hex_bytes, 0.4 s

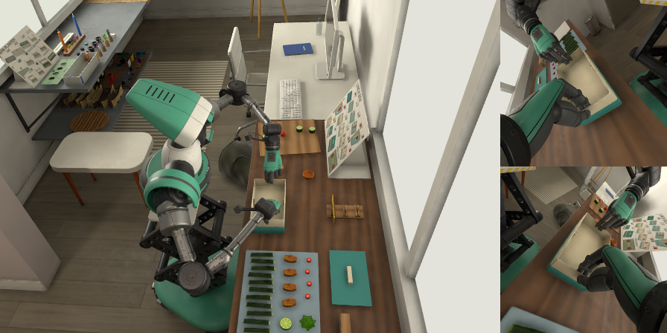R -20 1265 1018, 3 100 1, 9 -1 100, 0, tips 15 41 124, 24 54 125, 7 55 125, -10 42 56, -22 42 51. L 0 1265 1240, 3 100 -1, 9 0 100, 0, tips 15 -39 124, 23 -53 125, 6 -52 126, -10 -42 56, -22 -42 51. Base. Camera 2214, -5 69 72, 100 7 0

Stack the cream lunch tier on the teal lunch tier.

800800800800800800E4A7EC70583981389E81D8048968238008008008008008007FF800809800800800E567F78ED83881177681B8077548268038108127FA80C80D800800800
